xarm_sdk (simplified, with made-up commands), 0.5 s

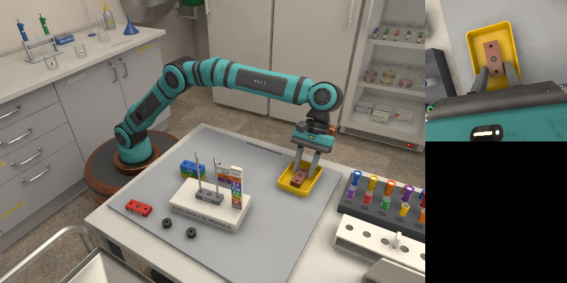R 998 297 33, 18 -43 -88, -92 -40 0, 36. Camera 1478 -254 649, -72 38 -58, 50 86 -7
arm.set_servo_cartesian([998.4, 296.6, 32.8, 179.7, -28.0, -66.5])
arm.set_gripper_position(280)

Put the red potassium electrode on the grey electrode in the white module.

arm.set_servo_cartesian([991.9, 285.7, 89.8, 180.0, -27.9, -72.5])
arm.set_gripper_position(342)
